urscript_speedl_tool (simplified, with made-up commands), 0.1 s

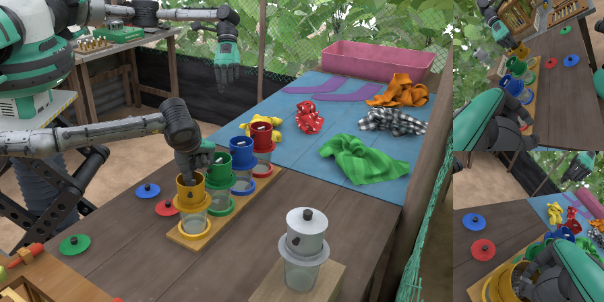R -88 488 709, -1 100 -2, 19 2 98, 0, tips 14 37 124, 16 55 126, 7 44 65, -10 41 58, -21 40 52. L -20 429 1125, 0 100 0, 7 0 100, 5, tips 15 -32 124, 15 -61 125, 6 -44 74, -10 -40 66, -21 -39 60. Base. Camera 649, -1 51 86, 100 1 0

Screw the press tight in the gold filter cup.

right: speedl(in_tool([0.001, -0.004, -0.004, 0.03, 0.00, 1.89]), a=5)
right: rq_move(255)
right: set_thumb([0.000, 0.000, 0.000])
right: set_index([0.000, 0.000, 0.000])
right: set_middle([0.000, 0.000, 0.000])
right: set_ring([0.000, 0.000, 0.000])
right: set_little([0.000, 0.000, 0.000])
left: speedl(in_tool([0.000, 0.000, 0.000, 0.00, 0.00, 0.00]), a=5)
left: rq_move(241)
left: set_thumb([0.000, 0.000, 0.000])
left: set_index([0.000, 0.000, 0.000])
left: set_middle([0.000, 0.000, 0.000])
left: set_ring([0.000, 0.000, 0.000])
left: set_little([0.000, 0.000, 0.000])
set_base([0.000, 0.000, 0.00])
